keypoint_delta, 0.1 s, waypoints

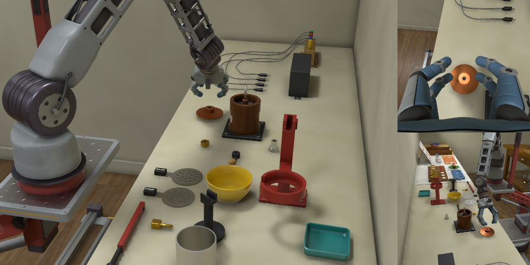R 37 709 1645, 5 77 64, 100 0 -9, 44, tips 19 -30 147, 18 30 146, -18 31 147, -18 -31 146. Camera 1619, 0 47 88, 100 0 0

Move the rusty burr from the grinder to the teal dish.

R510420491495502498504503497t500500500i500501500m500500500r500499500
